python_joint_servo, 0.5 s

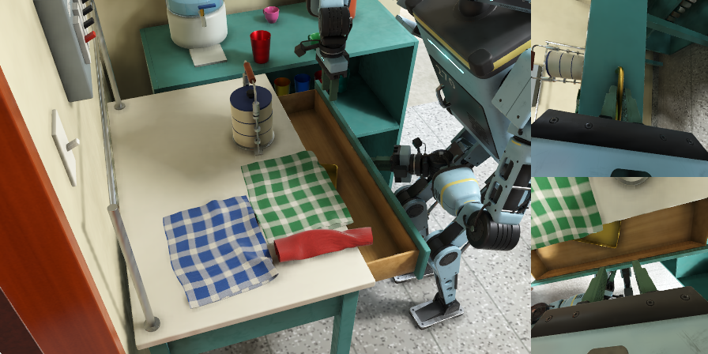R joints 148 35 -113 120 -71 75 -103, 418 -136 301, 0 0 -100, 0 -100 0, 46. L joints 47 19 -102 107 -65 -65 -1, 289 -81 40, 81 -55 -20, -16 12 -98, 12. Torso joints 389. Base. Camera 910 996 1145, -18 -70 -69, -96 28 -3
right.servo_j([2.585, 0.619, -1.967, 2.096, -1.240, 1.301, -1.791])
right.gripper.move(0.046)
left.servo_j([0.817, 0.332, -1.772, 1.868, -1.134, -1.142, -0.010])
left.gripper.move(0.012)
torso.move(0.389)
base.move(0.000, 0.000, 0.000)

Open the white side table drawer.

right.servo_j([2.588, 0.621, -1.966, 2.102, -1.240, 1.300, -1.787])
left.servo_j([0.794, 0.338, -1.810, 1.881, -1.173, -1.145, -0.051])
left.gripper.move(0.000)
